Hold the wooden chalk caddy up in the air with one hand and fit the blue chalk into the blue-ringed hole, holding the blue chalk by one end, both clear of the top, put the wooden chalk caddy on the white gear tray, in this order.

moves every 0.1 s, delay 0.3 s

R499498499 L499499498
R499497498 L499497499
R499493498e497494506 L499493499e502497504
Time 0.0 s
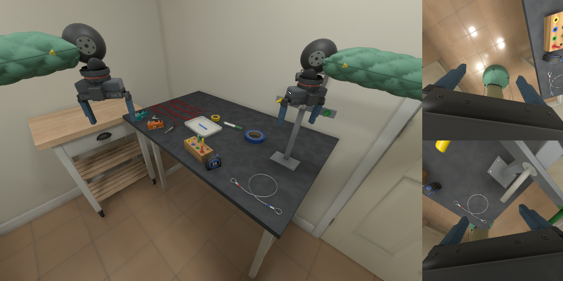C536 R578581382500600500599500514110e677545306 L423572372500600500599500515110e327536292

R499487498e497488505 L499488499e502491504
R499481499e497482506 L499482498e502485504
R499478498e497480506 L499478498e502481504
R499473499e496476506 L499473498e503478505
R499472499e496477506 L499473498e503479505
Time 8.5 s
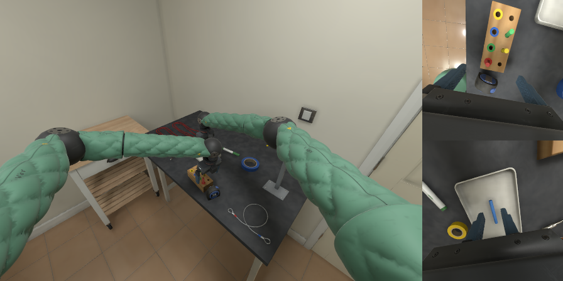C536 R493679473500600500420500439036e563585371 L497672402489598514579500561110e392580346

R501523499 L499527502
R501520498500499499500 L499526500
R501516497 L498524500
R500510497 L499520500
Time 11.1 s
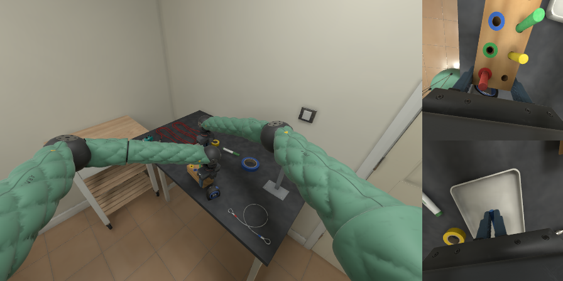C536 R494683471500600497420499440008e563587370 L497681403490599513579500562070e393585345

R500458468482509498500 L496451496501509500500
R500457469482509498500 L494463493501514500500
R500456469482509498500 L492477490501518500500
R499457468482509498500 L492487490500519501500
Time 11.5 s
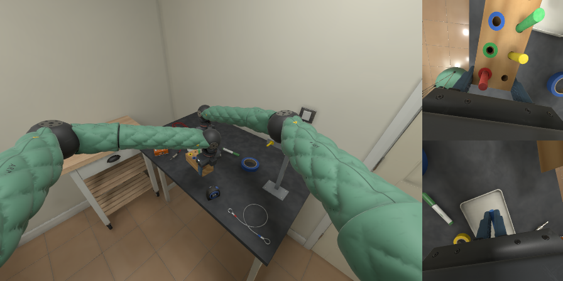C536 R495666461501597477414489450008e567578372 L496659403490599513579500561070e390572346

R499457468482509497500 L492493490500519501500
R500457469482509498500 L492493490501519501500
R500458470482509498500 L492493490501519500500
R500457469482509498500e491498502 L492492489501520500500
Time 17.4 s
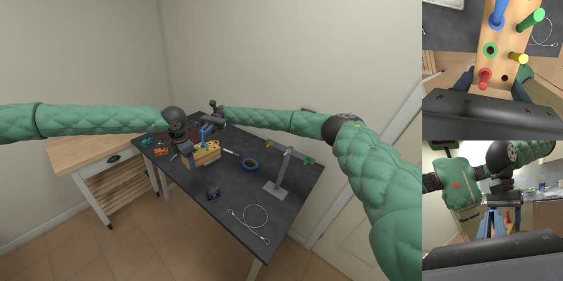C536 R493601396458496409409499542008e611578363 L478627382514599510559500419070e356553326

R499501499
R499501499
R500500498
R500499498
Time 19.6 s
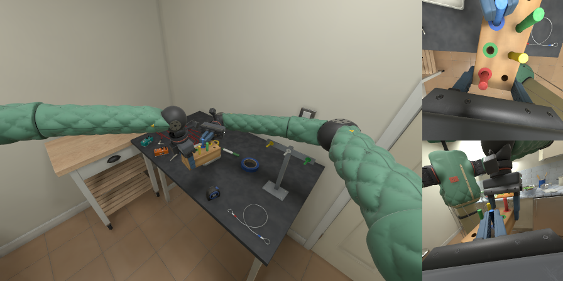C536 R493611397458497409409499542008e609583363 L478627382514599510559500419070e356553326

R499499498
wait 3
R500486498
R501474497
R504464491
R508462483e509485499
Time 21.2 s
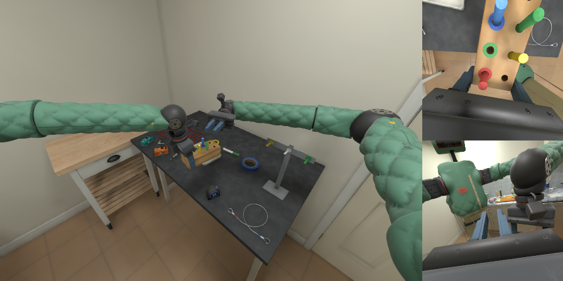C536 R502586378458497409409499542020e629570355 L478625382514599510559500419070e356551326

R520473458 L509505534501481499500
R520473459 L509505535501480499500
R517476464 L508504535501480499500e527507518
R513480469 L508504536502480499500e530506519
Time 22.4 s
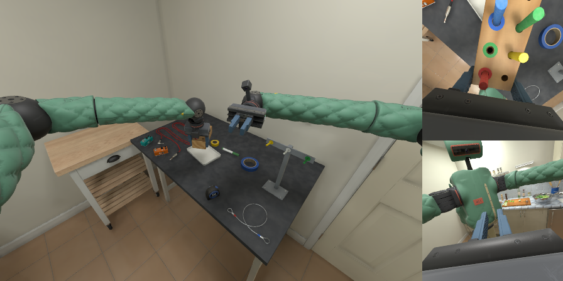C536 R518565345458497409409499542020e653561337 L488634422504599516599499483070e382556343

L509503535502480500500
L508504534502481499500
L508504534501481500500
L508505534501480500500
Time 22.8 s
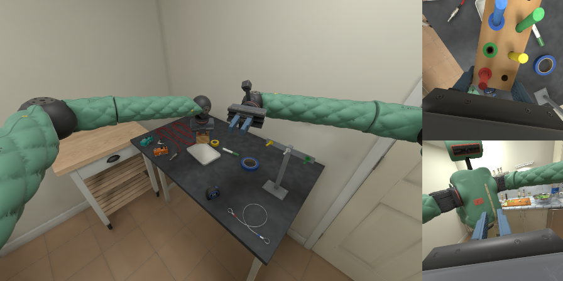C536 R518565345458497409409499542020e653561336 L492637437499599517599499511070e395558348

L508505533502480500500
L508510533502480500500
L507523529502483500500
L506537524502486500500
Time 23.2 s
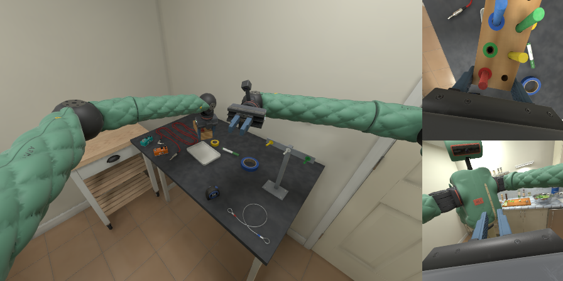C536 R518565345458497409409499542020e653561336 L495639450495599516594499535070e410562353

L502548514502491501500
L500552505
L498553498
L498550497
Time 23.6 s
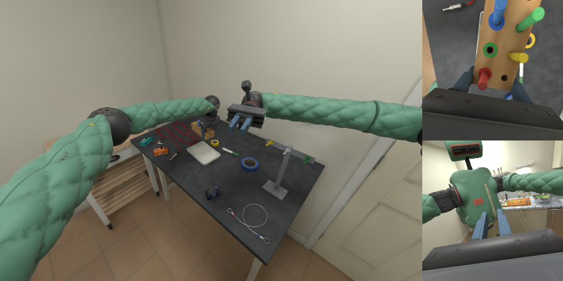C536 R518565345458497409409499542020e653561336 L498650464491599514580498560070e427570355

L499542497
L499533497
L499517497
hold
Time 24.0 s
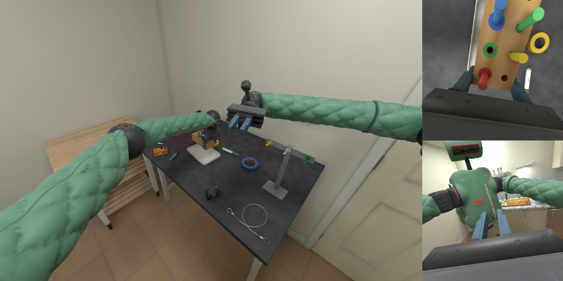C536 R517565345458497409409499542020e652561336 L499672466491599514578498562070e435583354

hold
hold
hold
L499497498501500501500
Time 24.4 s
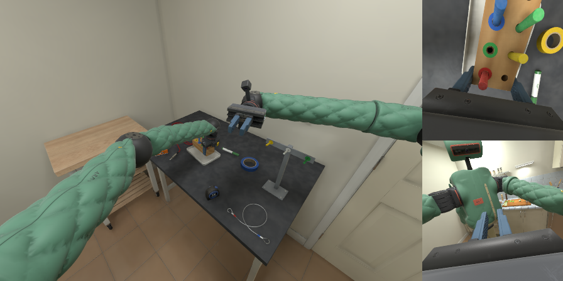C536 R517565345458497409409499542020e652561336 L499682465490598514578498562070e438589353

hold
R498499498
hold
R498498498
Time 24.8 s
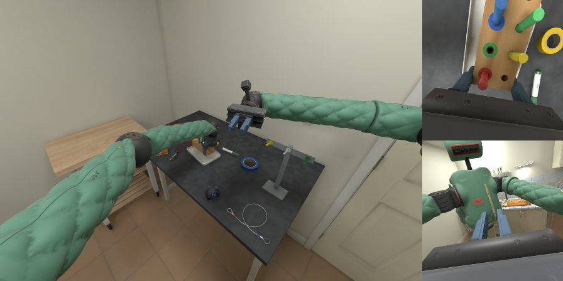C536 R517565345458497409409499542020e653561336 L499682466490598515578499562070e438589353

L498496498
L498497498
L498503498501500501500
L499509498
L499512497
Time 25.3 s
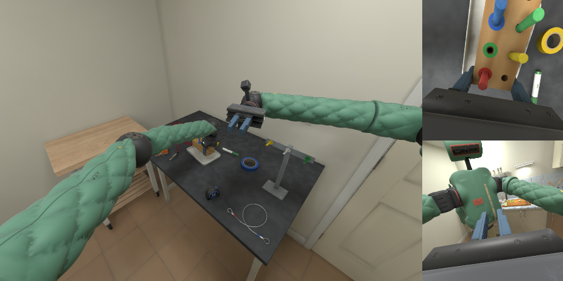C536 R517565345458497409409499542020e652561337 L499682466490598515578499562070e438589353

L498510498501500501500
L498509498
L499508497
L498506497
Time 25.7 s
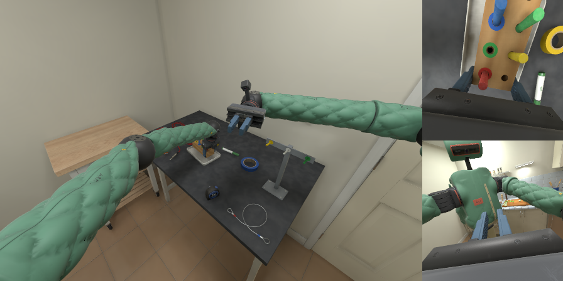C536 R517565345458497409409499542020e652561337 L499686466490598514578499562070e440591353

L498503497501499501500
L499501498
L499500497
hold
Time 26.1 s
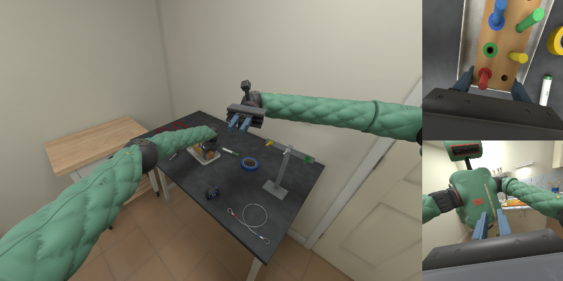C536 R517565345458497409409499542020e652561336 L498690466489598514578499562070e443595352

L498498497500500500524
hold
hold
L499498497
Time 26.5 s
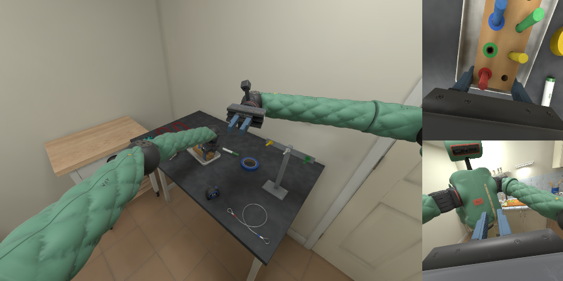C536 R517565345458497409409499542020e652561337 L498692466489598514578500563070e444596352

hold
hold
hold
hold
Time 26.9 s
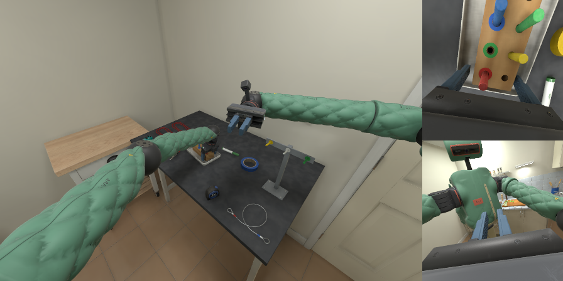C536 R517565345458497409409499542020e652561337 L498692466489598514578500563094e445596352

L500487496
L501476496
L501465496
L501460495
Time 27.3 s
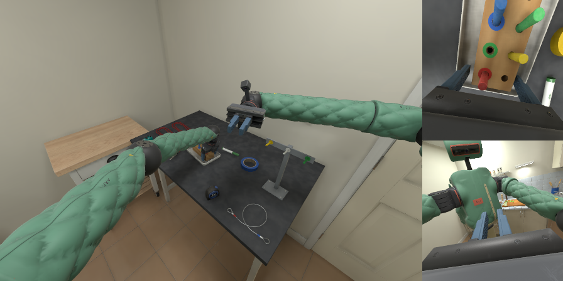C536 R517565345458497409409499542020e652561337 L498693466489598514578500563094e445596352

L502455495
L501452495
L502452495
L501454496
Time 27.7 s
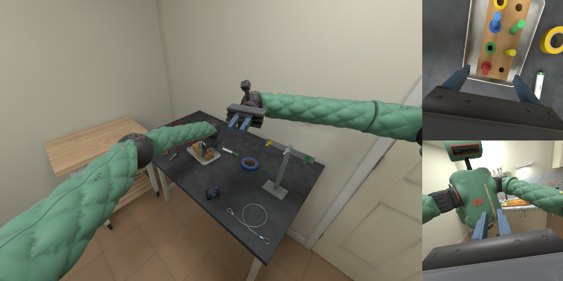C536 R517565345458497409409499542020e652561337 L499681465489598514578500563094e439588354

L501459496
L501465497
L500481497
hold
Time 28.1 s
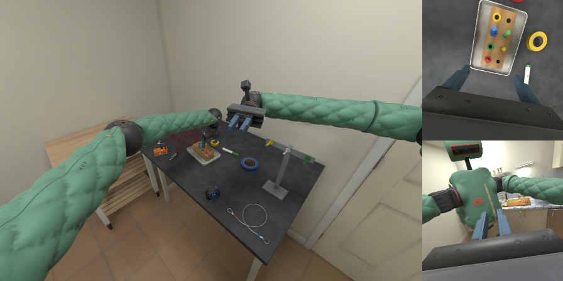C536 R517565345458497409409499542020e652561337 L500663464489598514578500563094e432577355

L499498498
hold
hold
hold
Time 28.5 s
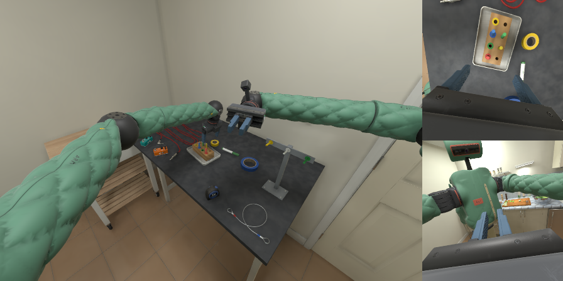C536 R517565345458497409409499542020e652561337 L501654464489598514578500563094e430572356

L498497497
hold
hold
hold
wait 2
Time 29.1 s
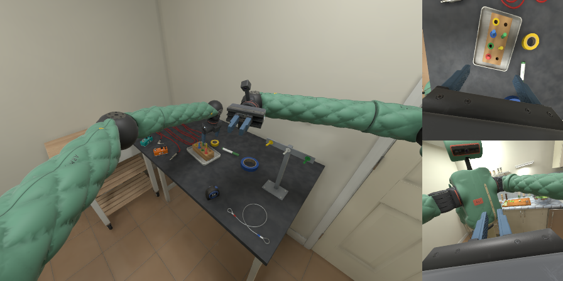C536 R517565345458497409409499542020e652561337 L500654463489598514578500563094e430572356

L498498498
hold
hold
hold
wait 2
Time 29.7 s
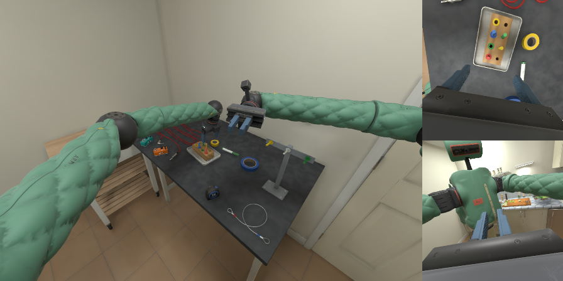C536 R517565345458497409409499542020e652561337 L500654463489598514578500563094e430572355

hold
hold
hold
hold
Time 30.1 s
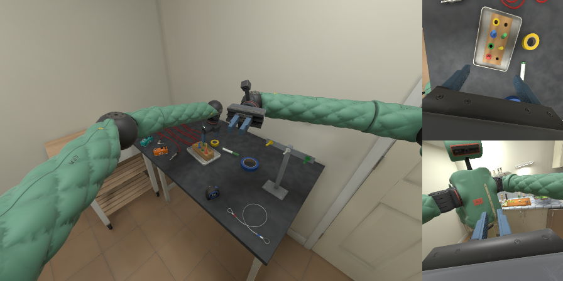C536 R517565345458497409409499542020e652561337 L500654463489598514578500563094e430572356

hold
hold
hold
hold
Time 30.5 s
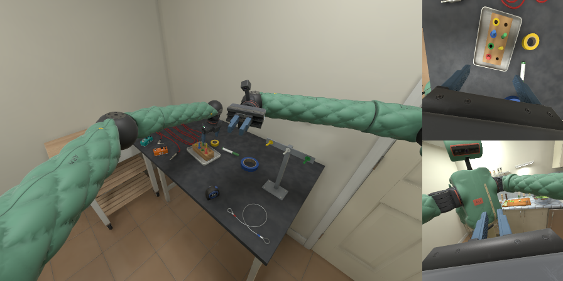C536 R517565345458497409409499542020e652561337 L500654463489598514578500563094e430572355

done
